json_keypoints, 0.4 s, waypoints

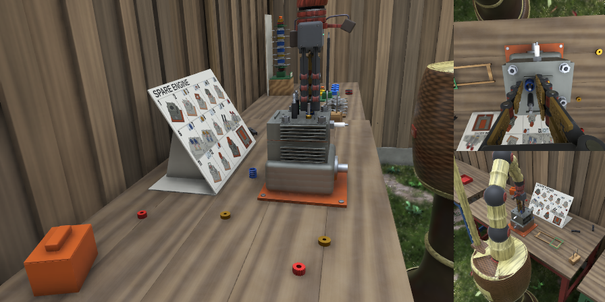R 477 250 211, 0 0 -100, 0 100 0, 27. Base. Camera 405 1088 381, 31 -89 -33, -95 -31 -7
{"arm": {"points": [477.0, 250.7, 330.5, 476.6, 226.8, 210.6, 476.5, 273.8, 210.4]}, "base": [0.0, 0.0, 0.000]}

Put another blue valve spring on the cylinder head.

{"arm": {"points": [498.0, 250.8, 395.1, 502.2, 223.6, 275.3, 493.3, 276.9, 275.0]}}
